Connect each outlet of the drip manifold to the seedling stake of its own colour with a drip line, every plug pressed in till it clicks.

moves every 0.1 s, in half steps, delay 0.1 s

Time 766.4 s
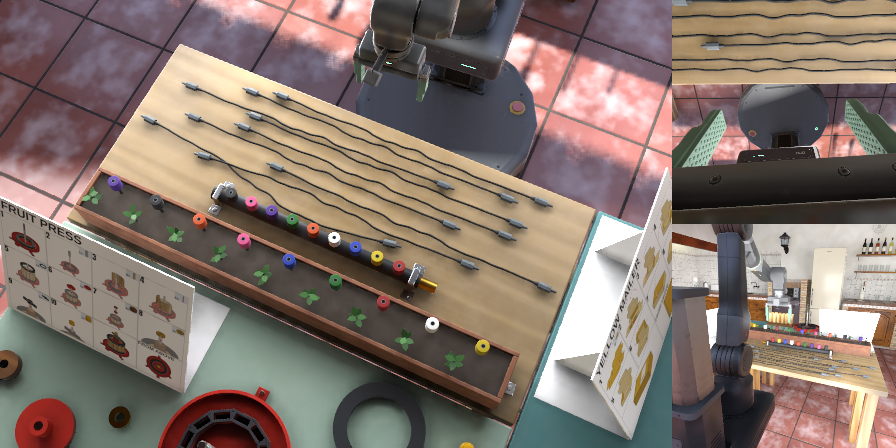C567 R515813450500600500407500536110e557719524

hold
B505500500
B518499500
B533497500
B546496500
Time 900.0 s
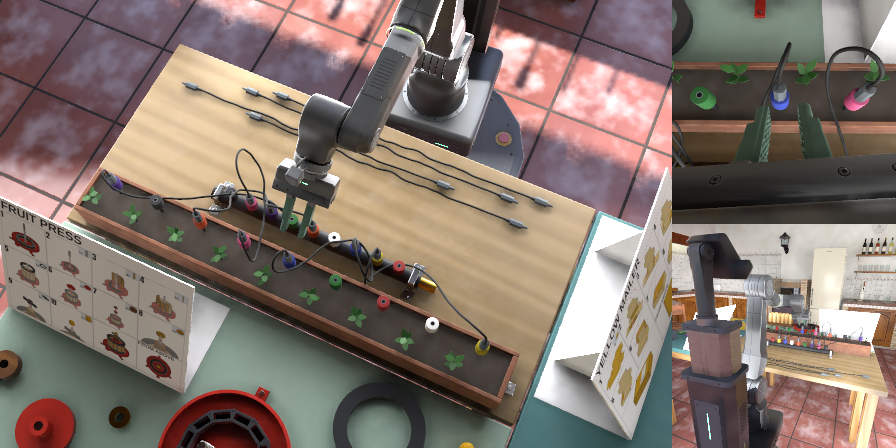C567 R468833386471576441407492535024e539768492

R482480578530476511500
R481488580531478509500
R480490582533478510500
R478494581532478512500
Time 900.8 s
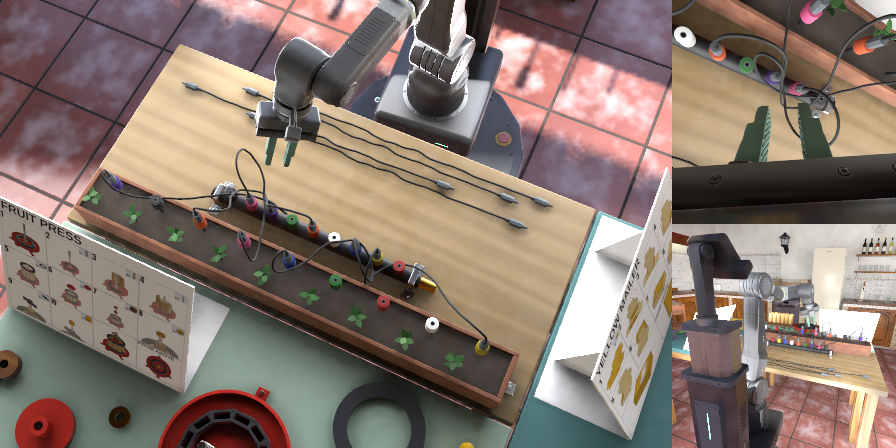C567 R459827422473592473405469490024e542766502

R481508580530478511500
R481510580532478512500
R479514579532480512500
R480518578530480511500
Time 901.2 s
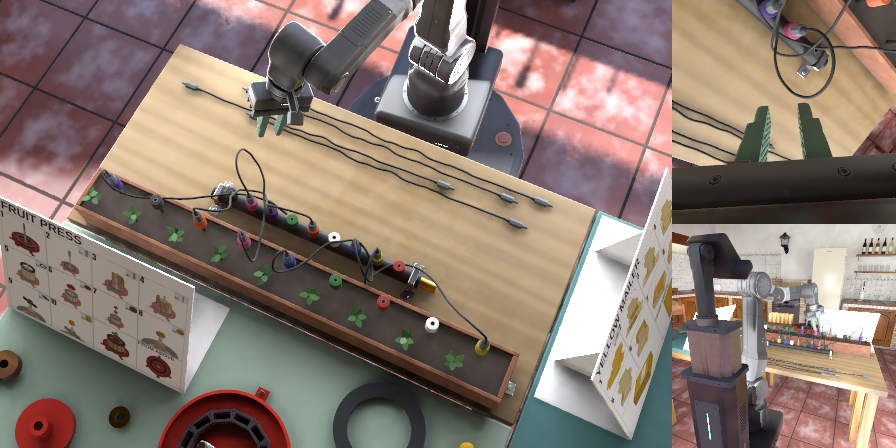C567 R455828437469594487411466469024e543766505

R481524576531478509500
R483532572531478509500
R485540569530478511500
R486548562530478511500
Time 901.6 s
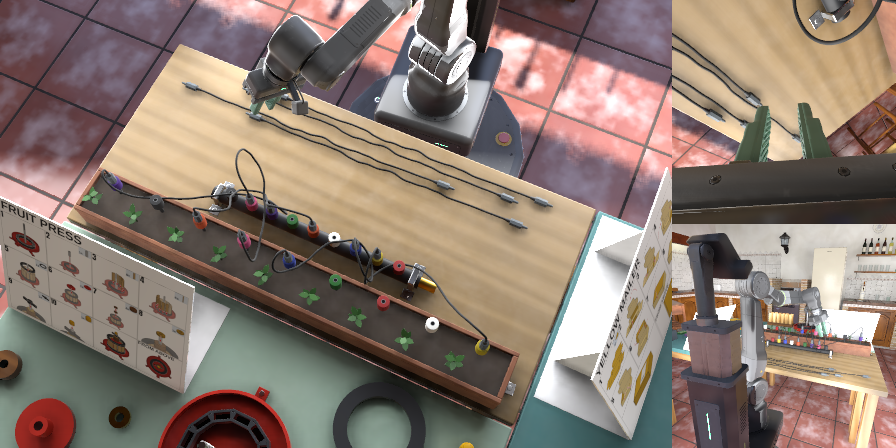C567 R450834454463593503420469448024e545766507

R486556553530478511500
R487566543530478511500
R491572536530478511500
R492576528530478511500
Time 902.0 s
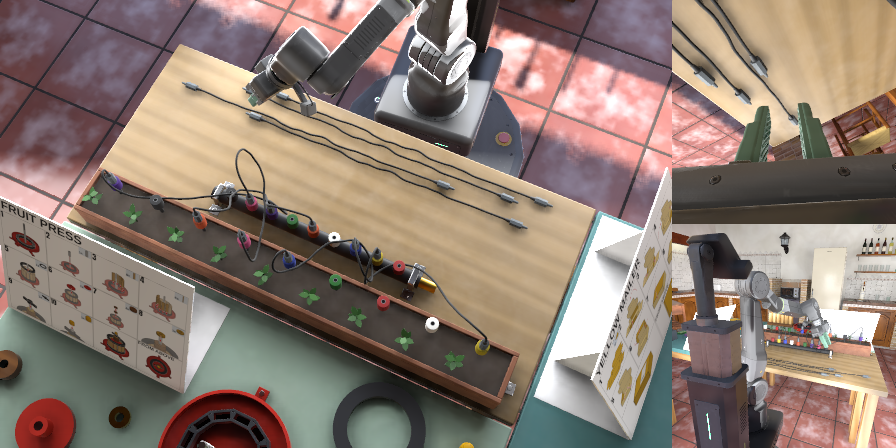C567 R447846465453587516433477430024e544766507

R493576519530478511500
R492570512530478511500
R491560509530478511500
R493542505525482508500
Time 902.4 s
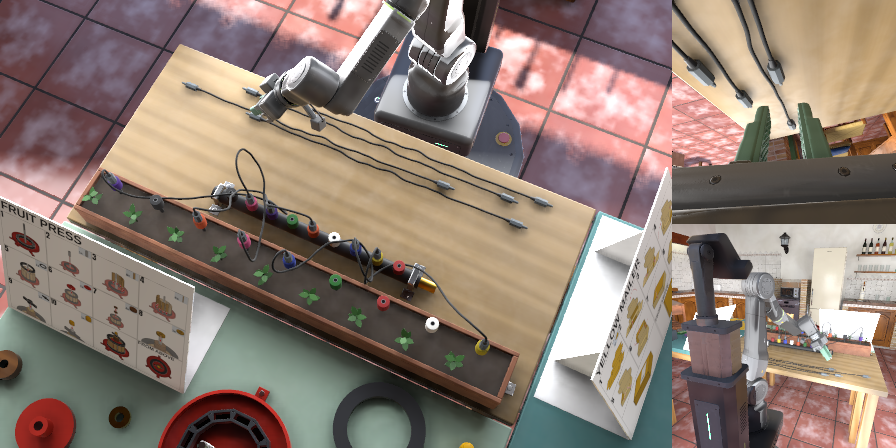C567 R445862470443578526447490416024e538766501

R496526503517486506500
R499512502509492505500
hold
hold
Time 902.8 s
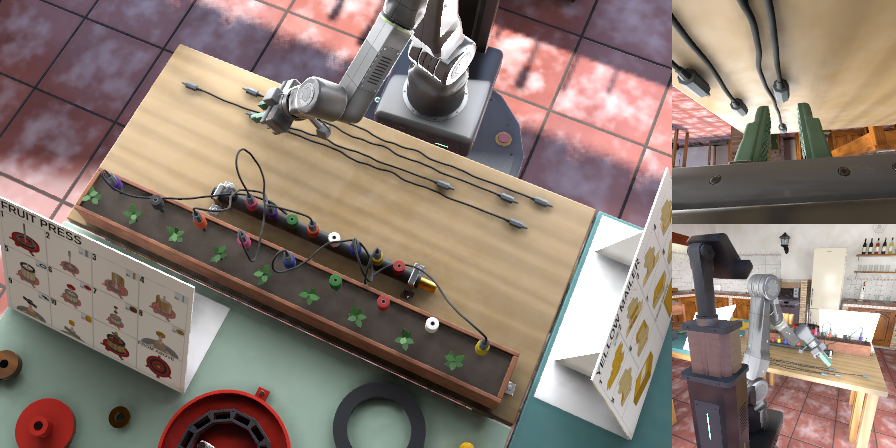C567 R444869471436571530457500410024e534768496

hold
R492512503
R487526504
R488530505
R494524503
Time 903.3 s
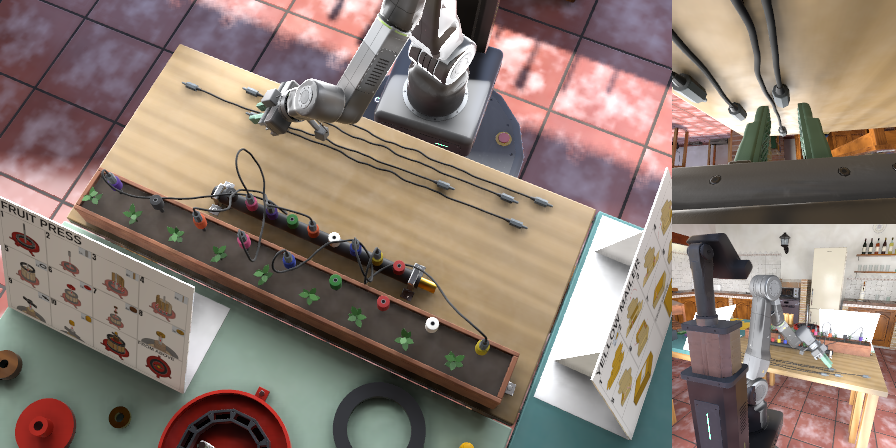C567 R442872471436571530457500410024e531768494

R497514501
R500506500
hold
hold
